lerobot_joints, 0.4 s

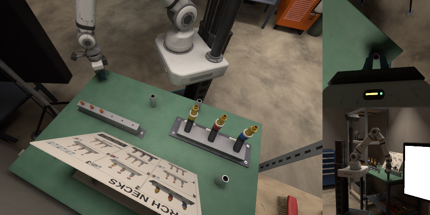R joints -2 36 123 0 22 1, 490 14 14, -1 0 -100, 3 -100 0, 19. Torso joints 515. Base. Camera 384 658 609, -18 -51 -84, -95 32 1
{"j1.pos": -2.0, "j2.pos": 35.6, "j3.pos": 123.3, "j4.pos": -0.4, "j5.pos": 21.7, "j6.pos": 0.6, "grip.pos": 17, "t1.pos": 515.3, "forward.pos": 0.0, "left.pos": 0.0, "turn_left.pos": 0.0}

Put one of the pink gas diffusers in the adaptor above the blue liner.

{"j1.pos": -3.9, "j2.pos": 28.4, "j3.pos": 125.4, "j4.pos": -0.4, "j5.pos": 26.7, "j6.pos": 0.3, "grip.pos": 0, "t1.pos": 515.4, "forward.pos": 0.0, "left.pos": 0.0, "turn_left.pos": 0.0}
